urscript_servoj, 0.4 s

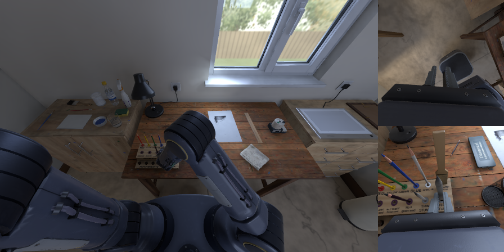R joints -60 65 -12 108 -98 33 143, 435 101 95, 67 0 -74, 0 -100 0, 11. L joints 99 -20 -1 119 4 61 -51, 25 474 284, 0 0 -100, 77 -64 0, 23. Torso joints 521. Base. Head 0 50. Camera 48 2 781, 64 0 -77, 0 -100 0
servoj([-1.0444, 1.1346, -0.2148, 1.8890, -1.7033, 0.5833, 2.5020]) # right
rq_move(231) # right
servoj([1.7330, -0.3425, -0.0154, 2.0787, 0.0640, 1.0587, -0.8970]) # left
rq_move(203) # left
set_torso([0.521])
set_base([0.000, 0.000, 0.0000])
set_head([-0.0002, 0.8715])

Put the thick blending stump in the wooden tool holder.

servoj([-1.0721, 1.1751, -0.2212, 1.9043, -1.7879, 0.6270, 2.6267]) # right
rq_move(255) # right
servoj([1.7329, -0.3419, -0.0157, 2.0793, 0.0643, 1.0578, -0.8974]) # left
set_base([0.000, 0.000, 0.0001])
